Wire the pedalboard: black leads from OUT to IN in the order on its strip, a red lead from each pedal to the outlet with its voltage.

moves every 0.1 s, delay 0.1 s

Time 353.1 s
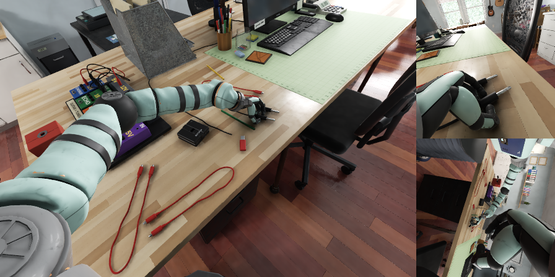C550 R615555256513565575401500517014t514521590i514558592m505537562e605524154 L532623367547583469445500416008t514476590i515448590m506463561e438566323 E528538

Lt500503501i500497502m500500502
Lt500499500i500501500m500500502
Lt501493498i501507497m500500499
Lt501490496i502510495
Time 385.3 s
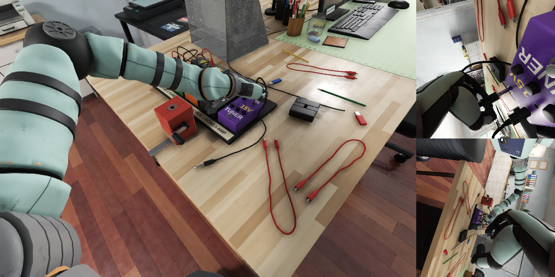C550 R615555256513565575401500517014t514521590i514558592m505537562e605524154 L525596371534551579409499541003t514472590i515452592m506462553e432532323 E528538

L498500498
L496500497
L496500497
L496501497
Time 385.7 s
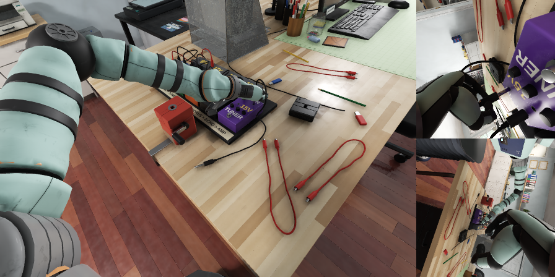C550 R615555256513564575401500517014t514521590i514558592m505537562e605524154 L525597371534551579409499541003t514472590i515452592m506462553e432532323 E528538

hold
hold
L498499499
hold
hold
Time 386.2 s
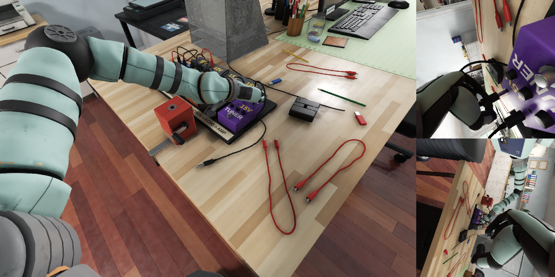C550 R615555256513565575401500517014t514521590i514558592m505537562e605524154 L524598370534551579409499541003t515472590i515452592m506462553e431533323 E528538

hold
hold
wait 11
L499502499t504475483i506524481
L499506499t504474482i506524479
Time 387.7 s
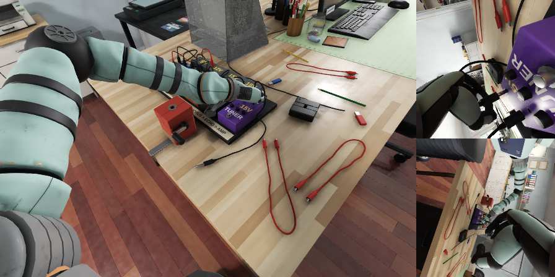C550 R615555256513565575401500517014t514521590i514558592m505537562e605524154 L524598370534551579409499541003t515472590i515451592m506462553e431533323 E528538

L498509499t504474481i506525478
L498511499
L498510499
L498511500
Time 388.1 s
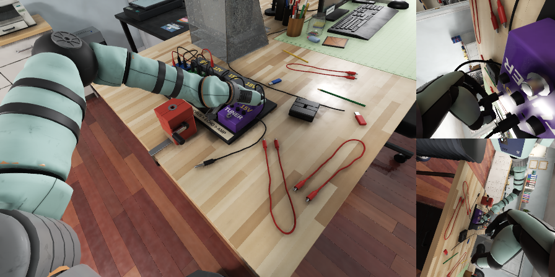C550 R615555256513564575401500517014t514521590i514558592m505537562e605524155 L525601370534551579409499541002t513471590i515451593m506462553e432536324 E528538

L498512501
L498513501
L498510501
L498508501
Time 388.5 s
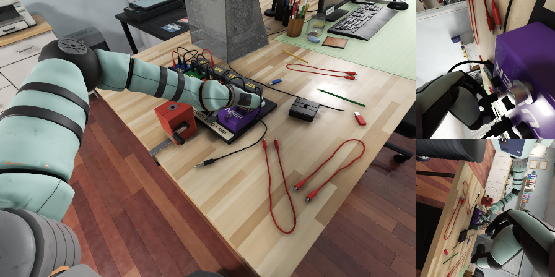C550 R615555257513564575401500517014t514521590i514558592m505537562e605524155 L525603371535551579409499541002t512471590i515451593m506462553e432539325 E528538

hold
hold
hold
L498505500e504498500
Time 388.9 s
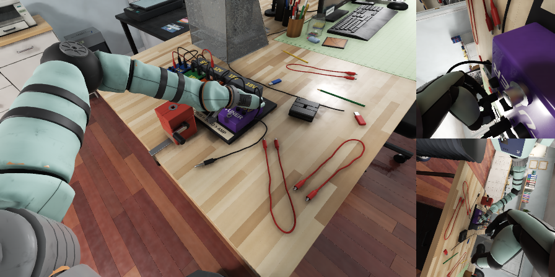C550 R616555257513564575401500517014t514521590i514558592m505537562e605524156 L525604371535551579409499541002t512470590i515451593m506462553e432540325 E528538

L499502499
L499499499
L499497499
L499496499
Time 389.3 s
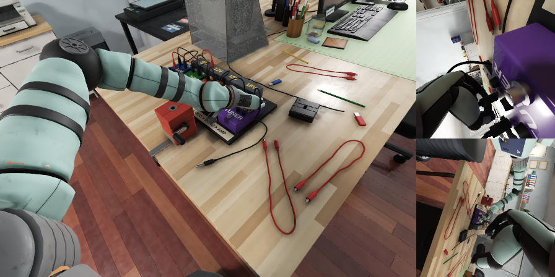C550 R616555257513565575401500517014t514521590i514558592m505537562e605524155 L525604370534551578409499541002t513471590i515451593m506462553e432538324 E528538

L499496499
L498496499
hold
hold
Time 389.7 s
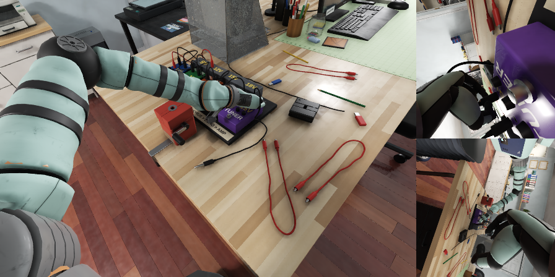C550 R615555256513565575401500517014t514521590i514558592m505537562e605524154 L524603370534551579409499541002t514471591i515451593m506462553e432537324 E528538

L499497499t503479486i505521484
Lt501492496i502508496
Lt500501500i500499500
Lt500501500
Lt499502500i499498500
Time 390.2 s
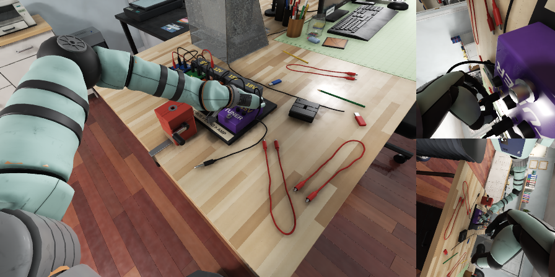C550 R615555257513564575401500517014t514521590i514558592m505537562e605524155 L525603370534551579409499541004t515472591i515449593m506462553e432537324 E528538

Lt499502499i499498499
Lt499506500i499495499m500501501
Lt499508500i499492498m500501504
Lt500505500i500495499m500500505
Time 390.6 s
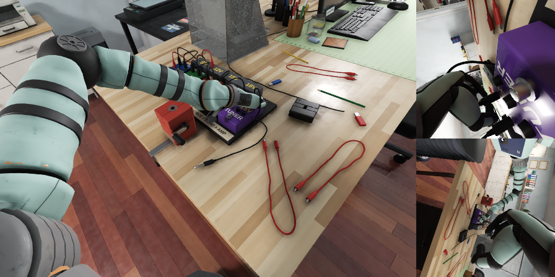C550 R615555257513564575401500517014t514521590i514558592m505537562e605524155 L525603370534551579409499541010t514476591i514446592m506462553e432537324 E528538

Lt500501500m500500505
Lm500500505
L498496497
L497493494m500501503
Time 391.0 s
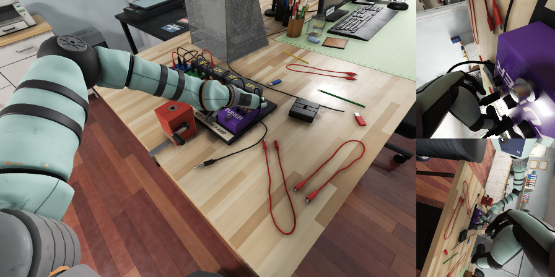C550 R615555257513565575401500517014t514521590i514558592m505537562e605524155 L524603370534551579409499541014t514479591i515442592m506463560e432536324 E528538

L496488492
L495482490
L495473491
L496467493
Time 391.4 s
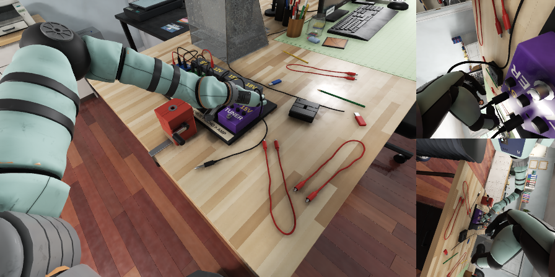C550 R615555257513565575401500517014t514521590i514558592m505537562e605524154 L523597367534551579409499541014t514479591i515442592m506464562e431532322 E528538

L496464492
L495464490
L493468485m499500501
L492473480
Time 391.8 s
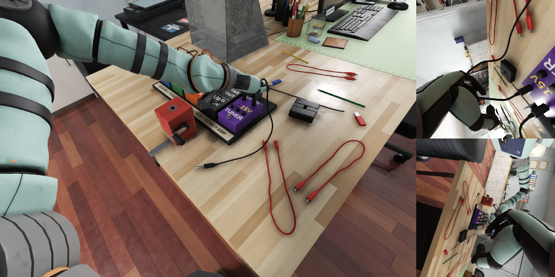C550 R615555257513564575401500517014t514521590i514558592m505537562e605524155 L521582363534551579409499541014t514479591i515442592m506464562e428519318 E528538

L492481483
L494489488i499501500e498488493
L496494493e501493496
hold
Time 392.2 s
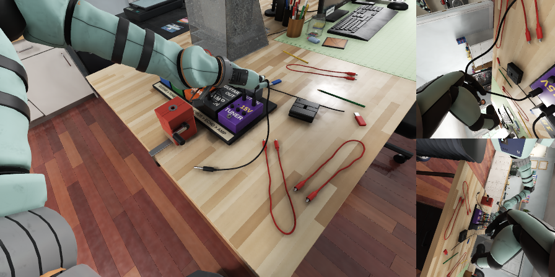C550 R615555257513564575401500517014t514521590i514558592m505537562e605524155 L518575357534551579409499541013t514479591i514443592m505464563e425511313 E528538

hold
hold
hold
hold
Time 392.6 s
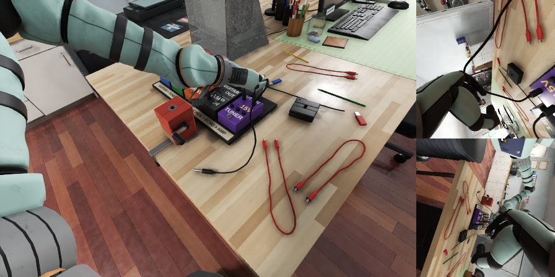C550 R615555256513565575401500517014t514521590i514558592m505537562e605524154 L518575356534551579409499541013t514479591i514443592m505464563e425509312 E528538

hold
Li499499500
hold
hold
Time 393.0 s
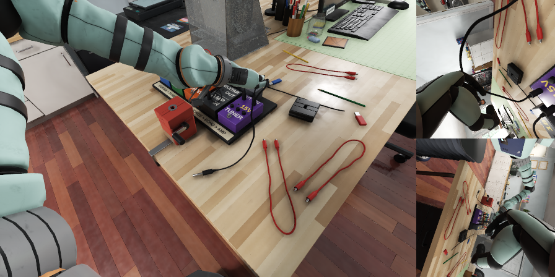C550 R615555256513565575401500517014t514521590i514558592m505537562e605524154 L518575357534551579409499541013t514479591i514442592m505464563e425509313 E528538

hold
hold
L497498498499502501500
L494498498498503503500
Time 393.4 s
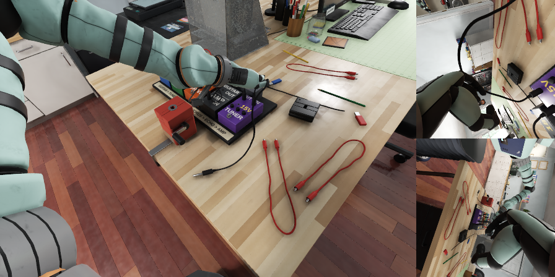C550 R615555256513565575401500517014t514521590i514558592m505537562e605524154 L518575356534552578409498541013t514479591i514442592m505464563e425509313 E528538

L489497496496505506500i500500499
L486497494494508508500
L484497494493510509500
L483497495492510510500
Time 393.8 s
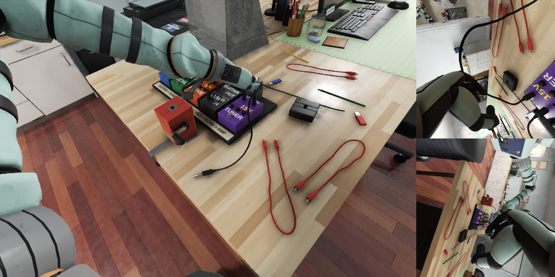C550 R615555256513564575401500517014t514521590i514558592m505537562e605524155 L514575355536560571414493550013t514479591i514442591m505464563e421509311 E528538

L483498495492510511500
L484498494492510511500i500500501
L484497494492510510500
L483497494492510510500e498505502
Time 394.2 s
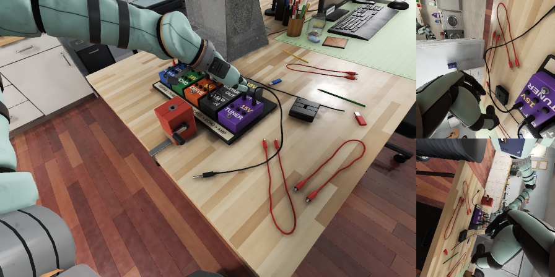C550 R615555257513564575401500517014t514521590i514558592m505537562e605524155 L507575352535574558424486564013t514479591i514442591m505464563e417508309 E528538

L483498494492510511500e499507504
L484499494493509511500e502505504
L485498494493509510500
L486498494493509509500
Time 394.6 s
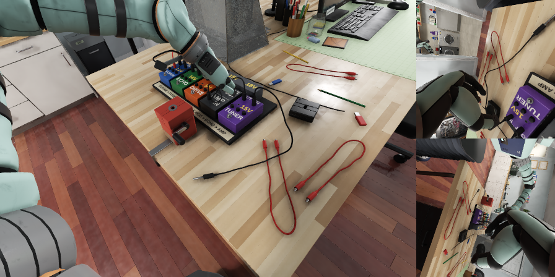C550 R615555257513565575401500517014t514521590i514558592m505537562e605524155 L499575349530586542439483577013t514479591i514442592m505464563e417510310 E528538

L489497496495507507500
L493498497497504505500e504502503
hold
L498499499499500500500
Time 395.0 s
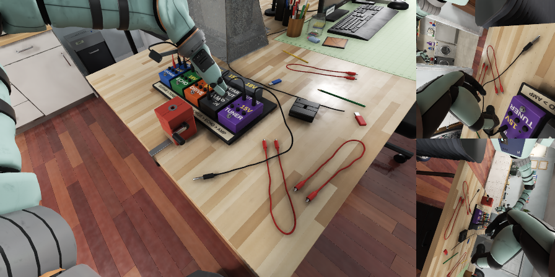C550 R615555257513564575401500517014t514521590i514558592m505537562e605524155 L496575348526590536446483582013t514479591i514442592m505464563e418511311 E528538

hold
L499499499500500500500
hold
L500499501500501499500t500501500
L502500505501502497500
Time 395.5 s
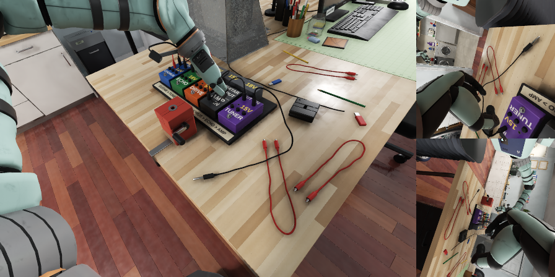C550 R615555257513565575401500517014t514521590i514558592m505537562e605524155 L496575348526590535446483583013t514479591i514442592m505464563e418511311 E528538

L505503511501503494500
L508506518501505489500
L511507523502507486500
L512508526503507485500
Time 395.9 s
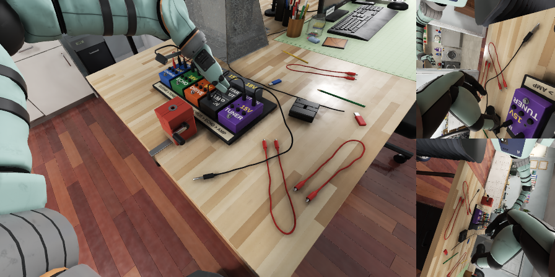C550 R615555257513565575401500517014t514521590i514558592m505537562e605524155 L500578356542584534451490587014t514480591i514442592m505464563e420518315 E528538

L513509527503507484500
L514509527503508483500
L514509527503508484500
L513508526503507485500
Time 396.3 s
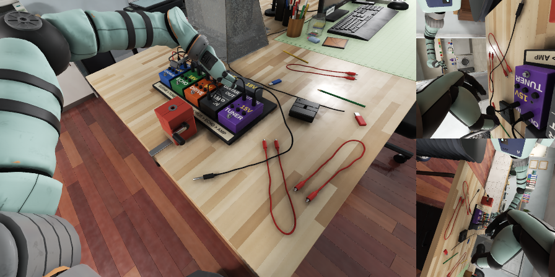C550 R615555257513565575401500517014t514521590i514558592m505537562e605524155 L506581366562572530459497591014t514480591i514442592m505464563e425527320 E528538

L511507523503506486500
L508505516503504489500
L505503509502503494500
L501500503501501497500
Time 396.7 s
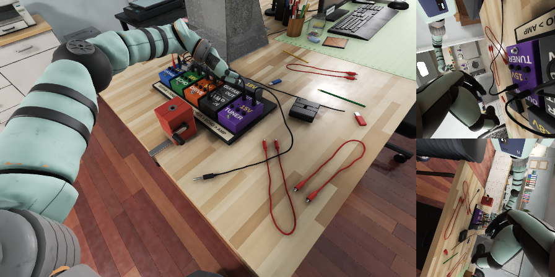C550 R615555256513565575401500517014t514521590i514558592m505537562e605524154 L511584375576559527467500594014t514480591i514442592m505464563e436540324 E528538

hold
hold
hold
hold
hold
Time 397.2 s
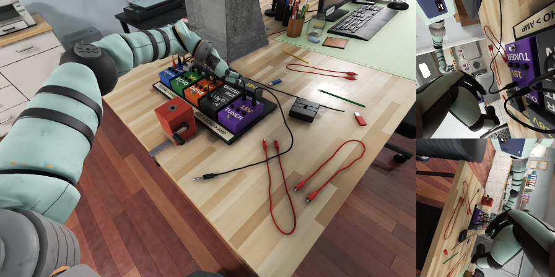C550 R615555256513565575401500517014t514521590i514558592m505537562e605524154 L512584376577558527467500594014t514480591i514442592m505464563e438542325 E528538

hold
L500498498
hold
hold
L499503499
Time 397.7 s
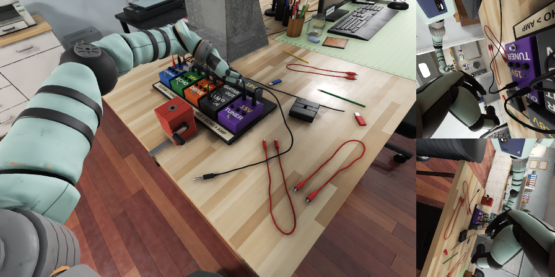C550 R615555256513564575401500517014t514521590i514558592m505537562e605524154 L512584376577558527467500594014t514480591i514442592m505464563e438541325 E528538

L500508499
L502515499
L504520499
L504522500
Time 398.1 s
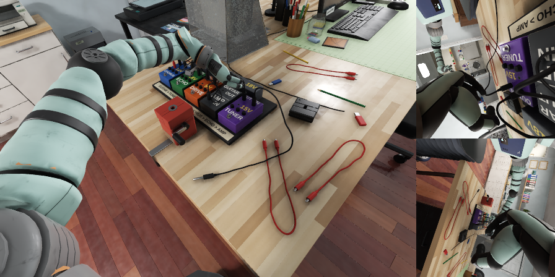C550 R615555256513565575401500517014t514521590i514558592m505537562e605524154 L513591376577558527467500594014t514480591i514442592m505464563e440546325 E528538

L505521500
L505518501
L505514501
L506510501
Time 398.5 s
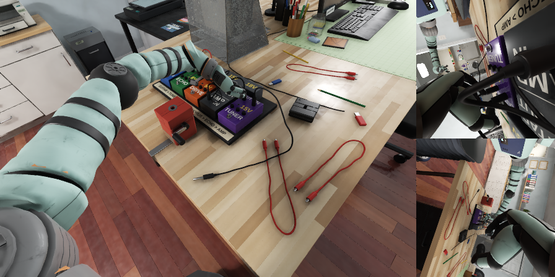C550 R615555256513565575401500517014t514521590i514558592m505537562e605524154 L516599377577558527467500594014t514480591i514442592m505464563e444551325 E528538

L506507501
L504504500
L502502499
hold
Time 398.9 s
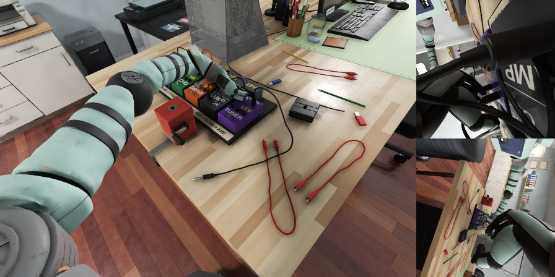C550 R615555256513565575401500517014t514521590i514558592m505537562e605524154 L518603378577558527467500594014t514480591i514442592m505464562e450556325 E528538

L500499498m501500500
hold
Lt500497500i500503500
Lt501495500i501505500
Li501505500
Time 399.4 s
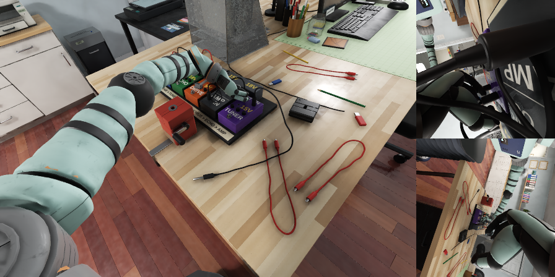C550 R615555257513564575401500517014t514521590i514558592m505537562e605524155 L518603378577558527467500594012t514478591i514444592m506464562e451556325 E528538

Li501505500
Lt500498500i500503500
Li500500499
Lt500498499
Lt500497499
Lt500497500
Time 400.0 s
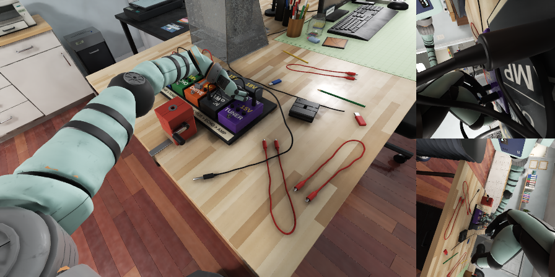C550 R615555257513564575401500517014t514521590i514558592m505537562e605524155 L518603378577558527467500594005t515473590i515447591m506464561e451556325 E528538

Lt500497500
Lt500497500
Lt500502500
Lt501497497i501506497m499500500
Lt501491494i502511494m500500498
Lt502487493i503514493m500500497
hold
Lm500500497
